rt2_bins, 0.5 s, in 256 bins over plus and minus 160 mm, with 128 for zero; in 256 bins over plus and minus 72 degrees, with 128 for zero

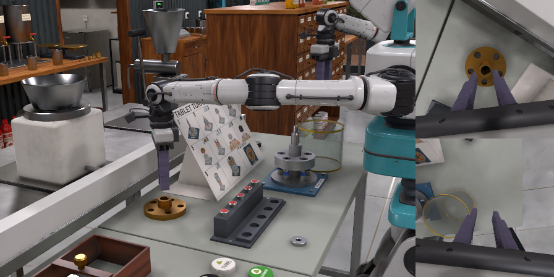R 360 -335 247, 0 0 -100, -26 -97 0, 35. L 627 358 89, 0 0 -100, 62 -78 0, 35. Base. Camera -76 1468 614, 43 -85 -29, -89 -45 -2

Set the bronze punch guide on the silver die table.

0 128 128 128 128 128 128 185 128 128 123 128 128 128 147 128 128 128
